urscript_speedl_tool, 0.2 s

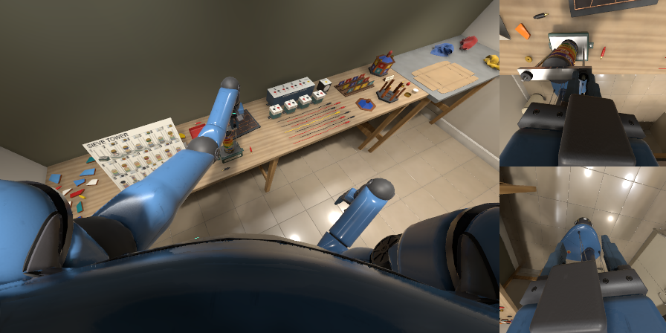R 429 741 200, 0 100 0, 73 0 -68, 69. L -78 658 608, 0 100 0, 97 0 23, 17. Base. Camera 909, 0 87 48, 100 0 0

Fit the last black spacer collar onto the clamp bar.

speedl(in_tool([0.000, 0.000, 0.000, 0.00, 0.00, 0.00]), a=5) # right
rq_move(69) # right
speedl(in_tool([0.000, 0.000, 0.000, 0.00, 0.00, 0.00]), a=5) # left
rq_move(255) # left
set_base([0.000, 0.000, 0.00])
